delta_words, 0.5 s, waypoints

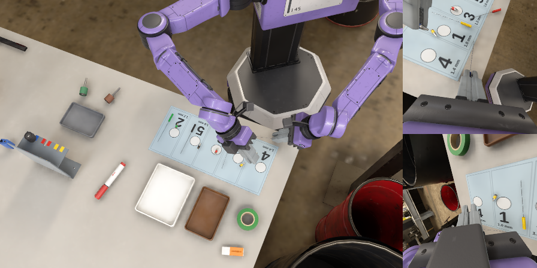R 69 1078 358, 48 79 -37, -73 60 33, 6. L 155 1132 441, -59 80 12, 18 -1 98, 5. Camera 1152, -7 92 38, 100 7 0

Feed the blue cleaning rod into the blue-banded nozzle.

R right 24 up 14 tipaway 0 close 6 L right 5 up 40 away 10 tipaway 14 ccw 29 tipright 1 close 5
